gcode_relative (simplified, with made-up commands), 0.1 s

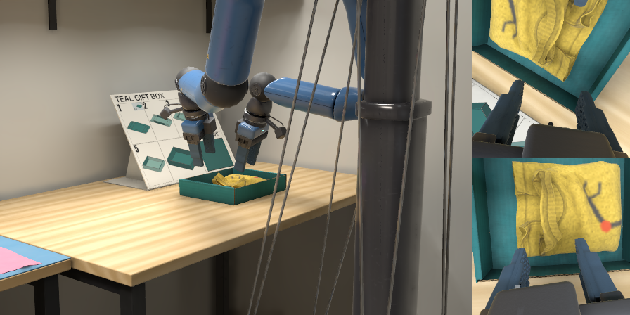R 372 -243 94, 32 -13 -94, 5 -99 15, 53. L 479 -201 112, 7 -38 -92, -9 92 -39, 60. Base. Camera -564 1299 414, 52 -84 -17, -85 -53 0

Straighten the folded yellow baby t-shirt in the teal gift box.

T1 G91 G1 X-0.7 Y-1.7 Z1.6 A0.0 B0.3 C2.2 S58.0
T2 G91 G1 X0.8 Y7.4 Z5.8 A-0.1 B0.9 C2.7 S63.3
